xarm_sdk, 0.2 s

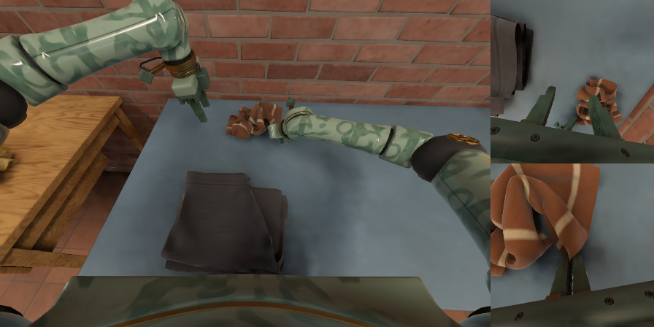R 633 -124 16, 59 13 -79, 20 -98 0, 4. L 558 120 189, 9 -14 -99, 100 1 9, 51. Base. Head 0 56. Camera 163 0 497, 56 0 -83, 0 -100 0
right.set_servo_cartesian([633.4, -124.4, 15.8, -179.7, -37.4, 11.6])
right.set_gripper_position(34)
left.set_servo_cartesian([557.6, 120.5, 188.9, 174.5, 8.0, 89.7])
left.set_gripper_position(390)
base.move(0.0, 0.0, 0.0)
head.move(0.1, 56.0)

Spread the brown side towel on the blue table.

right.set_servo_cartesian([633.4, -121.1, 15.0, -179.8, -37.4, 11.7])
right.set_gripper_position(31)
left.set_servo_cartesian([557.8, 120.7, 188.8, 174.4, 8.0, 89.7])
